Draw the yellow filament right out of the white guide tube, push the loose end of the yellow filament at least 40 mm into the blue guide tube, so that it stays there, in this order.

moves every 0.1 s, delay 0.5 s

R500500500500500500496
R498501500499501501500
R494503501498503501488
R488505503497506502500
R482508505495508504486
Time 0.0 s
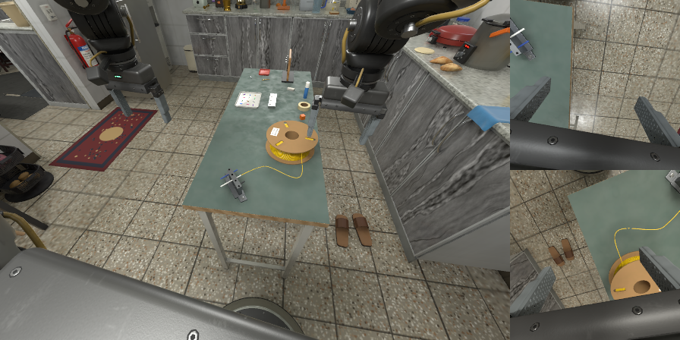C549 R547572341500600500403500525110e571479280 L427572361500600500403500525110e396486307

R476511507494511505500
R471513508492514506485
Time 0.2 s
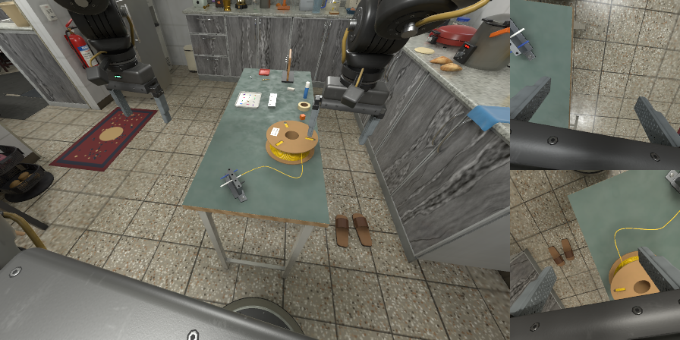C549 R547572341500600500403500525106e571479280 L427572361500600500403500525110e396486307

R469514509491515507500
R469514509492515507486
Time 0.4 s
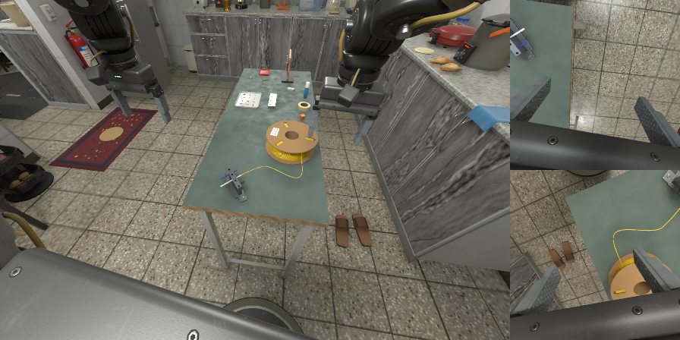C549 R545573341499600498404499528096e571480282 L427572361500600500403500525110e396486307

R468515509492515507500
R468516509492515507489
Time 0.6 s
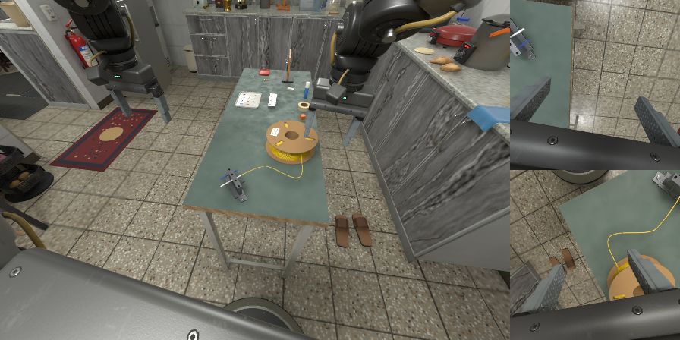C549 R541575342495600494406498535082e570482285 L427572361500600500403500525110e396486307

R468518509492515508500
R468522510492515508492
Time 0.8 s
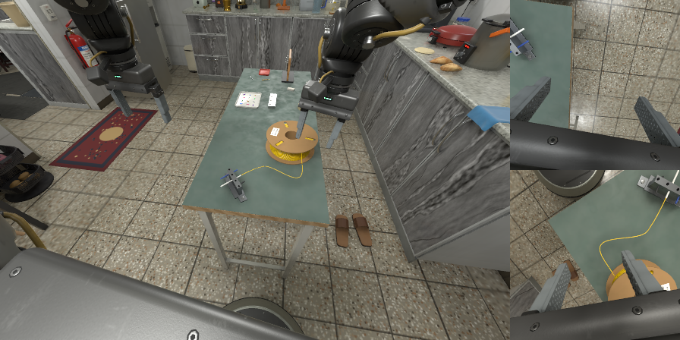C549 R534578344490599488411496546067e569487289 L427572361500600500403500525110e396486307

R469526510492515507500
R469529510492515507494
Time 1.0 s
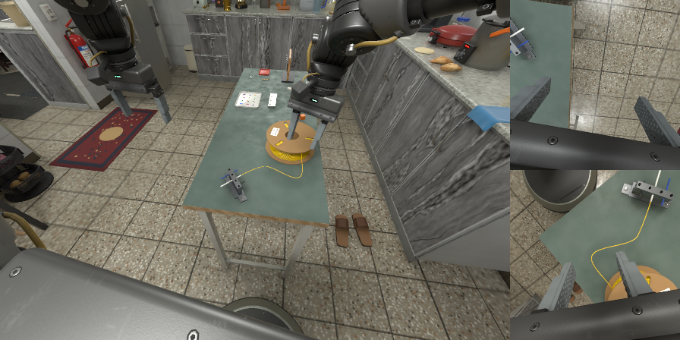C549 R527581346483597484417495556054e568493294 L427572361500600500403500525110e396486307

R471528509492514507500
R474525508493512506497
